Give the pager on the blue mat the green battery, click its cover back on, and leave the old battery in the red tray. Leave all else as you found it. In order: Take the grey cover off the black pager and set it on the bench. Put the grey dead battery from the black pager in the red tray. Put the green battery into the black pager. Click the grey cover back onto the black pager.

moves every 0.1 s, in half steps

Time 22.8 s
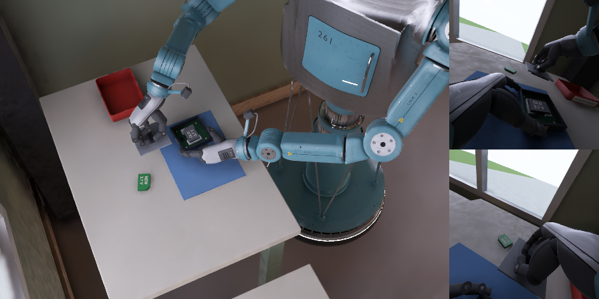C557 R443821459515592465411497454002t519534606i518556609m506545563e477795558 L474834469441546566575499567060t521502626i517400624m506455563e590796444

R418516468502498502500t502520488i505480485
R442532476t502522485i506478482
R466546486502500502500t502525483i506476480
R486552494t502526482i506476479
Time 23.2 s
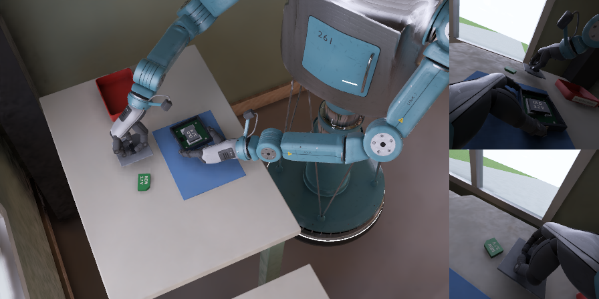C557 R432828455514593466412497453001t519534607i518556609m506545563e475793550 L474834469441546566575499567060t521502626i517400624m506455563e590796444

R496548498t502524483i506477480
R502538500t501521487i505479484m500501498
R500524500t501517490i504482487
R498512500t500513493i503486490m500501498 Lt499447495
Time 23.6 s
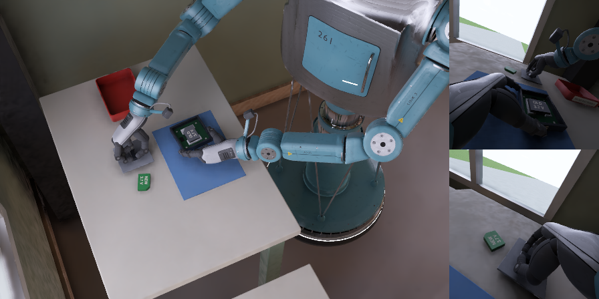C557 R432835455514593466412496453002t519534607i518556609m506546561e477795550 L474834469441546566575499567060t521502626i517400624m506455563e590796444

Rt500512493i503487491
Rm500500501
R500502500
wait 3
R500502500
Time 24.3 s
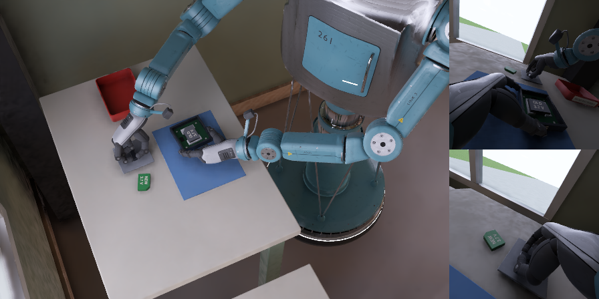C557 R432835455514593466412496453002t519534607i518556609m506546562e477795550 L474834469441546566575499567060t521502626i517400624m506455563e590796444

hold
R500502500
hold
hold
Rt500506497i502493496 Lt499454497i502551497
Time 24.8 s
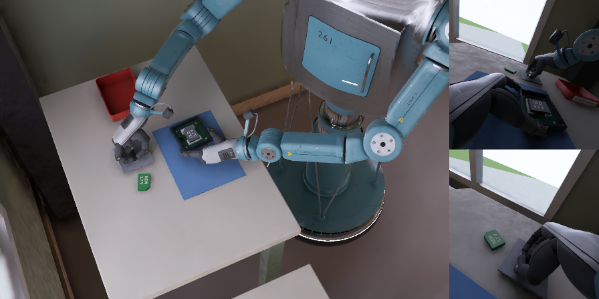C557 R432835455514593466412496453002t519534607i518556609m506546562e477795550 L474834469441546566575499567060t521502626i517400624m506455563e590796444

Rt501500500i500499500 Lt499463500i501543500
Rt500499500i500501500 Lt498472501i500535502
Rt500498500i499502500 Lt497477502i498529503
Rt500497500i500502500 Lt497480502i498526503
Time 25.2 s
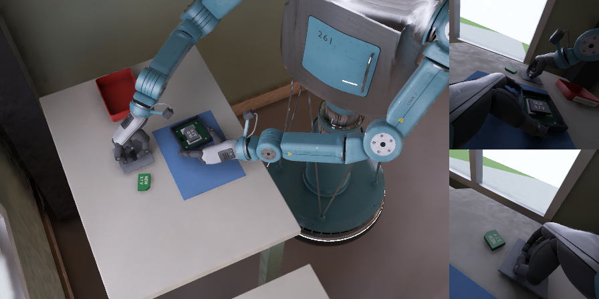C557 R432835455514593466412496453005t519532607i518558609m506546562e477795550 L474834468441546566574499567062t522504625i518400625m506455563e590796444

Rt500497500i500503499 Lt497482502i498523503
Rt499492501i499510499m500499505 Lt497483503i498522503
Rt499495500i499509499 Lt497484503i497521503
Ri499506500m500498508 Lt497484503i497520503
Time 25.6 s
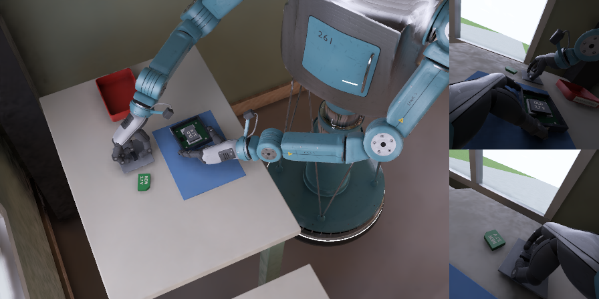C557 R433835455514593466412496453015t518526607i517567608m506545566e477795550 L474834468441546566574499567065t522506625i517398625m506455563e590797444

Rt499500499m500499507 Lt497484503i497520503
R498496500 L502516504i498520503
R500486500m500500504 L500512504t498485503
R498470500 L500510504i498520503
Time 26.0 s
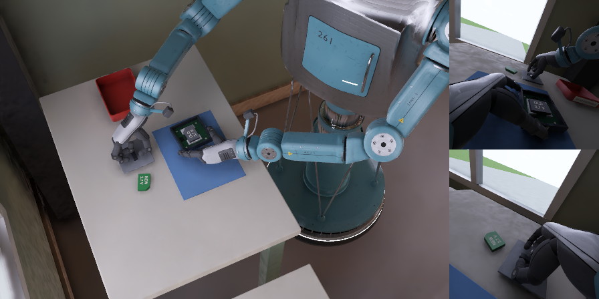C557 R433833455514593466412496453015t517526606i517568608m506544573e477795550 L474834468441547566574499567065t521506625i517398625m506455563e590797444

R498460500 L500508504
R498458500 Li498519503
R500466500
R500480498
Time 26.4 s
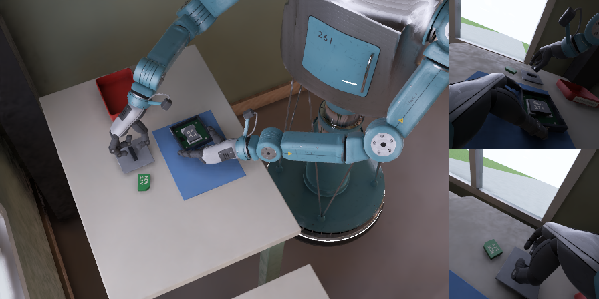C557 R433825455514593466412496454015t517526606i517568608m506543574e475793550 L474834468441547566574499567064t521506625i517398625m506455563e590797444

hold
R498500500
Re494494504
hold
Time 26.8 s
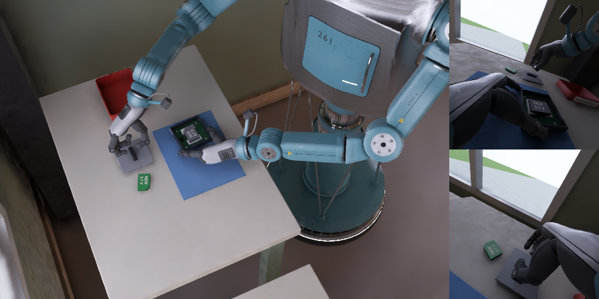C557 R432825455514593466412496454015t517526606i517568608m506543574e474793550 L474834468441547566574499567064t521506625i517398625m506455563e590797444

hold
hold
Rt500498504i499504505
Rt501488514i498515515
Rt500474518i498529516
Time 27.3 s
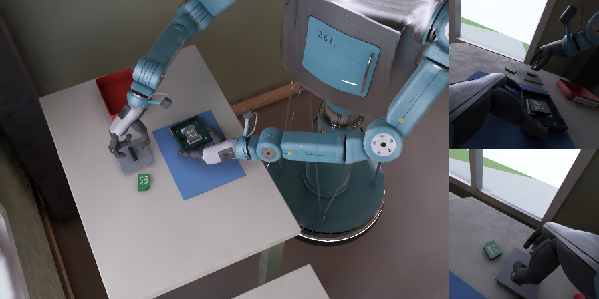C557 R432825455514593466412496453027t518519616i515579620m506544574e474792550 L474834468441547566574499567064t521506625i517398625m506455563e590797444

Rt500469512i499531508
Rt498474503 Lt500486503i497518503
Rt498486499i501508499
Rt498494499
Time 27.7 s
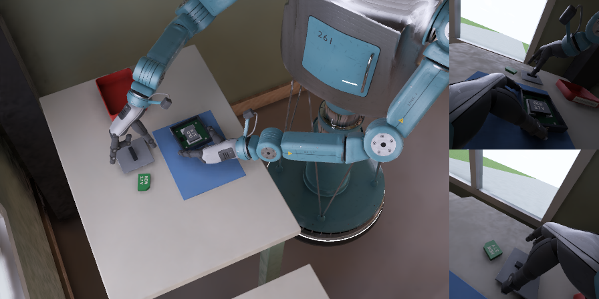C557 R432825455514593466412496453071t516489623i515606624m506544574e474792550 L474834468441547566574499567064t521505625i516398624m506455563e590797444

hold
R502500502t499506501i500498501
R510498510496500498500t500513501i500493501
R520498522492500494500t500513501i500488501
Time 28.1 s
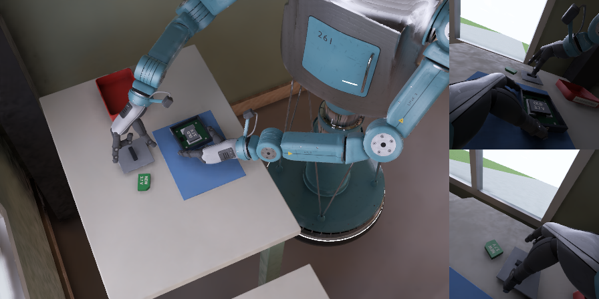C557 R434824456515592464412496454061t515496624i515599625m506544574e474792552 L474834468441547566574499567064t521505625i516398625m506455563e590797444

R530498532488498492500t500510500i500488500
R534496536488498492500t500505499i500488500
R536496538488498492500t500504498i500488500
R536498538488500490500t500508499i500487500
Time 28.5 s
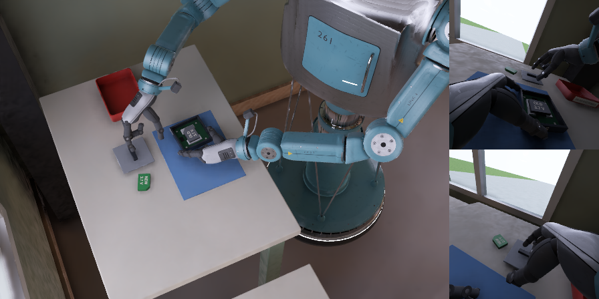C557 R441823464520588457412497453043t516505624i516583625m506544574e477793563 L474834468441547566574499567064t521505625i516398625m506455563e590797444

R536498538486500490500t500511500i500489500
R536496538486498490500t500512500i500495500
R536496538488498490500t500501500i500499500
R536498536488498490500t500503500i500495500m500500499
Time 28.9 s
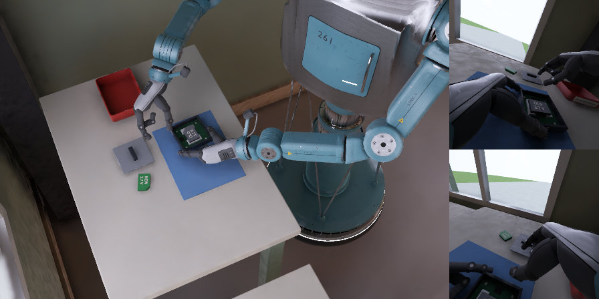C557 R450822471526582449412498453030t515515624i516576625m506544574e481793575 L474834468441547566574499567064t521505625i516398625m506455563e590797444

R536498536488500492500t499500500i500498500m499500500
R536498538488500492500t500504500m500500501
R536496538486498490500t500501500i500499500m500500501
R536498536486498490500t500506499i500494499m500500499
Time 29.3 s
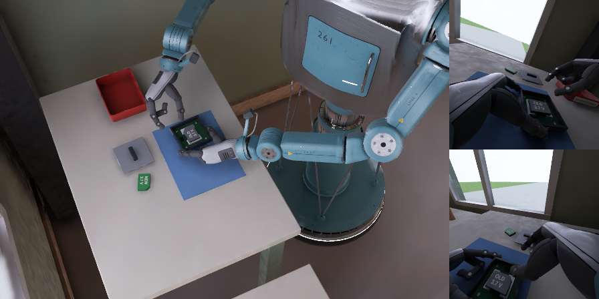C557 R457821479531575441412499452026t515517624i516573625m506543575e487792586 L474834468441547566574499567064t521505625i516398625m506455563e590797444

R538500534488500492500t500502500i499500500m500500499
R538504530488500492500t500502500
R532512512492498494500m500500501
R524520492496498496500
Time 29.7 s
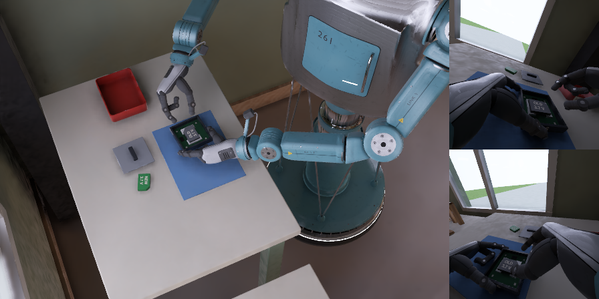C557 R465822483535569437412500452024t515519624i515573625m506543574e495791594 L474834468441547566574499567064t521505625i516398625m506455563e590797444

R518524480i500501500 Lt500485503i499517503
R512522480
hold
R502504496
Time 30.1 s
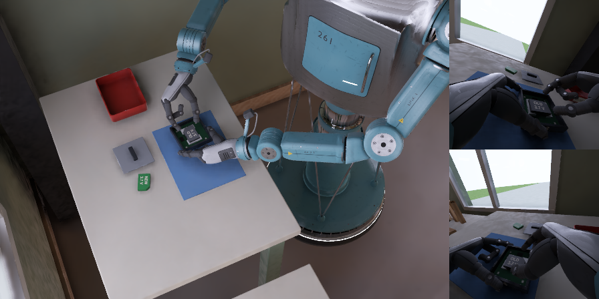C557 R467825479535569436413500452024t515520624i515574625m506543574e497795590 L474834468441547566574499567064t521505625i516398625m506455563e590797444

hold
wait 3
R502508490
R508516482
R510520482
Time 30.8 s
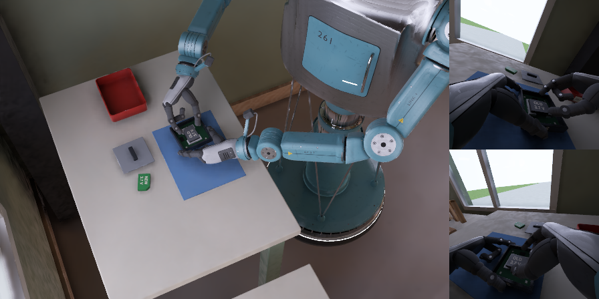C557 R468827477535569436413500452024t515520624i515574625m506543574e498796589 L474834468441547566574499567064t521505625i516398625m506455563e590797444

R506522488
R502520492
R500518498
R500512500
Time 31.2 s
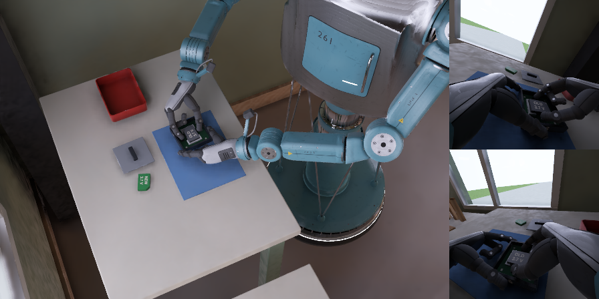C557 R469831476535569436413500452024t515520624i515574625m506543574e499798587 L474834468441547566574499567064t521505625i516398625m506455563e590797444

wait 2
Rt500502500i500497500
Rt500505500i500495500
Ri500495500
Ri500495500
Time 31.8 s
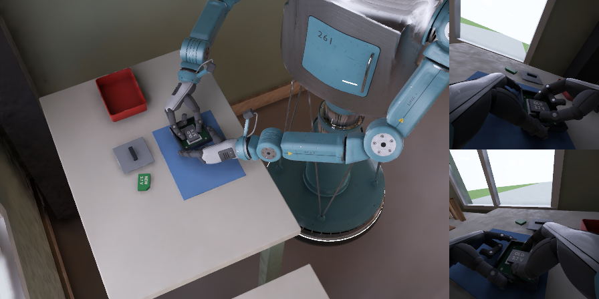C557 R469831476535569436413500452019t516523624i515570626m506543574e499799587 L474834468441547566574499567064t521505625i516398625m506455563e590797444

Rt499499500i500495500
Ri500494500
Rt499502500i500497499
Rt500509499i501492498m500500498
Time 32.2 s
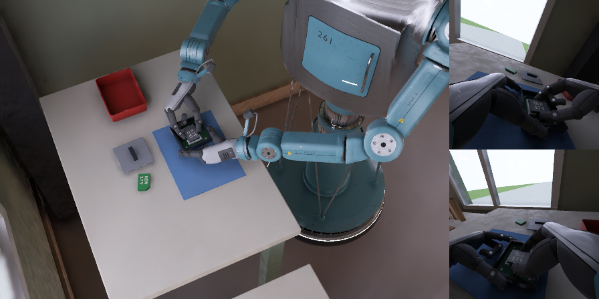C557 R469831476535569436412500452018t515522624i515567626m506543574e499799587 L474834468441547566574499567064t521505625i516398625m506455563e590797444

Rt501514497i502487496m500500497
Rt501514497i502486496m500500497
Rt500509498i501491497m500500497
Rt499504499i500494498m500500497 Lt499484503i498516503
Rm500500497
Rm500500497
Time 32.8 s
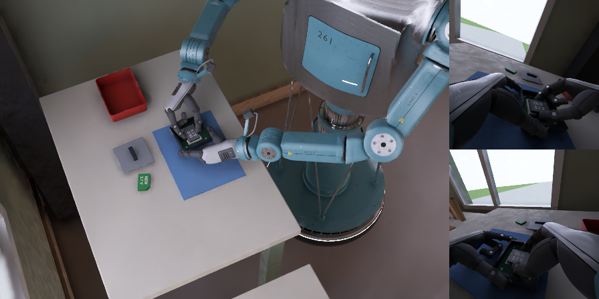C557 R469831476535569436413500452016t516524624i515567625m506544569e499799587 L474834468441547566574499567064t521505625i516397624m506455563e590797444

Ri501494499m500500497
hold
R498496500m500501498
R498488500
R498476500
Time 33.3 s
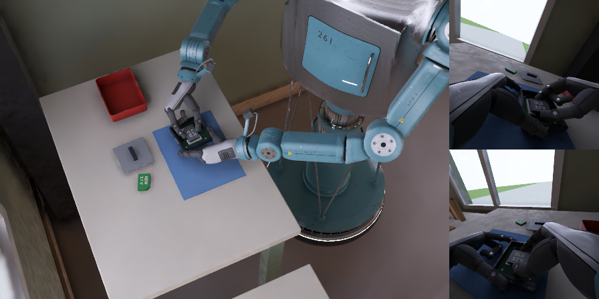C557 R469830476535569437413500452017t514524624i515567625m506544565e499798587 L474834468441547566574499567064t521505625i516397624m506455563e590797444

R498466500t501506499m500500499
R492458506500504500500
R484450512500512500500
R470456520500522500500
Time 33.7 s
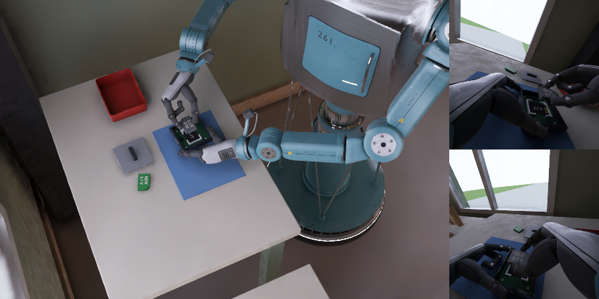C557 R467820478532569434410500457017t515524624i515567625m506544565e499798588 L474834468441547566574499567064t521505625i516397624m506455563e590797444

R458476528498532498500
R452492532498538498500e542522496
R450498534500538500500e544524490
R450498532502538500500t501507499i501493499e542526482
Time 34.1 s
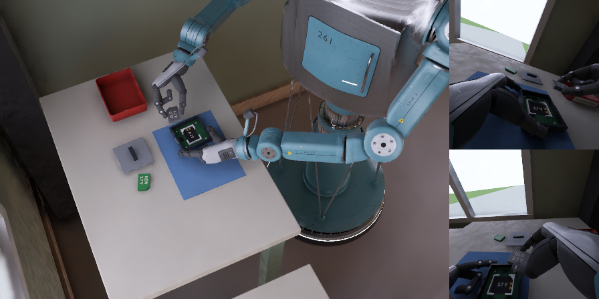C557 R456818484514568428402500481017t515524624i515567625m506544565e506802587 L474834468441547566574499567064t521505625i516397624m506455563e590797444

R450500532500538500500t501506499i500495499e542526476
R450500532500540500500t501507499i500493499m500500499e538526470 Lt498485502
R450500532500540500500t501505499i501494498
R450498532500538500500t501507499i501493498
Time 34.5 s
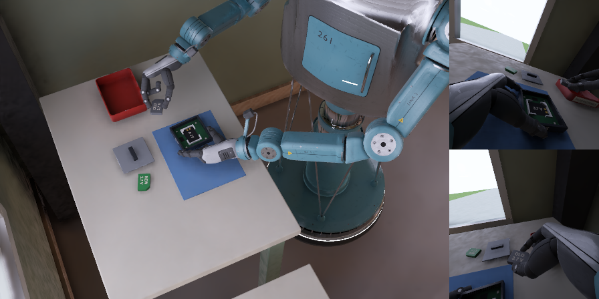C557 R445818491494568427400501509017t515524624i515567625m506544564e514807581 L474834468441547566574499567063t521504625i516397624m506455563e590797444

R450498532500538500500t501509498i502492497
R450500532502540500500t501506499i501495499
R450500530502540500500i501494499
R450498530500538502500
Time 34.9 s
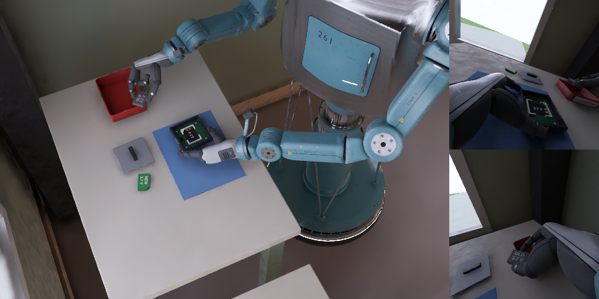C557 R434818498474568432407501537017t516524624i516567625m506544564e518811571 L474834468441547566574499567063t521504625i516397624m506455563e590797444

R450498530500538500500i500494499e496512458
R450500530500538500500t500506499e478504472
R450500530502538500500e472502472
R450498530502540500500e478504460
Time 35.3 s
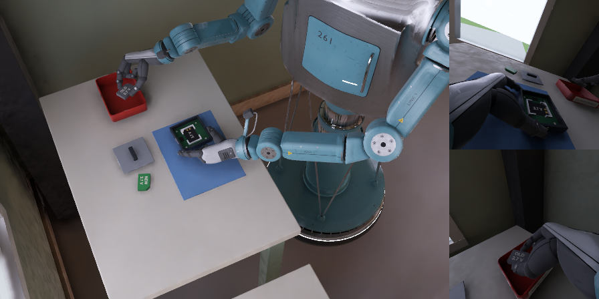C557 R423817505456568442420500560017t516524624i515567625m506544564e515813564 L474834468441547566574499567063t521504625i516398624m506455563e590797444

R448498528500540500500
R458506522500532500500e482502464
R474520514500518500500e488500488
R488524508500508500500e496500502
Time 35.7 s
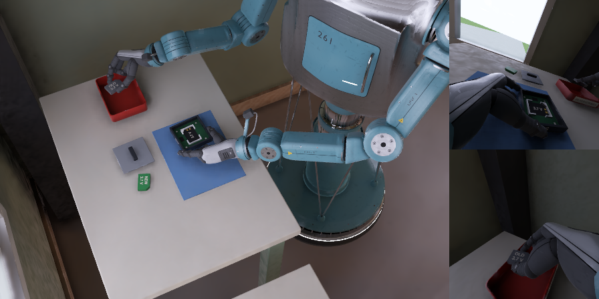C557 R416819509446568451433501575017t516524624i515567625m506544564e511813557 L474834468441547566574499567063t521504625i516398624m506455563e590797444

hold
Rm500500501
hold
hold
R500520500t500504499i501496499 Lt498489502i499514503
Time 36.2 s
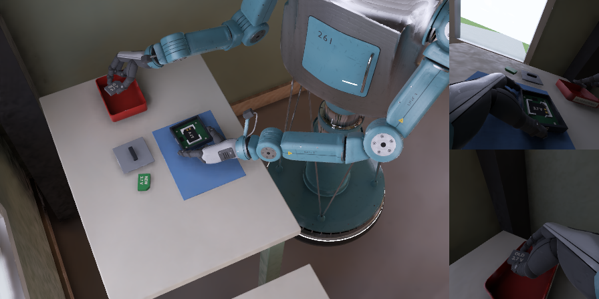C557 R415820510446568451434501575017t516524624i515567625m506544564e511813558 L474834468441547566574499567063t521504625i516398624m506455563e590797444

R500538498t500503499i501497499m500500502 Lt497492501i499512502
R500550498e508500512 Lt497494501i499511502
R500548498m500500502e504498516 L502508502t497495501i499510502
R500538500m500500502e500498514 L502504502t497496501i499508502m500501501
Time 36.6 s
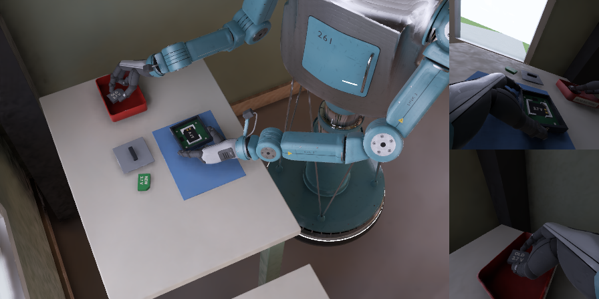C557 R415830509446568451434501575017t516524624i516567625m506544566e513813559 L474834468441547566574498567064t520506625i516398624m506455563e590797444

R502524500e496498512 L500500502t497496501m500501502
R500512500e496498510 L500496502
Re498498504 L500494502t498496501i499507502m500500502
L500494502t499496501m500500502
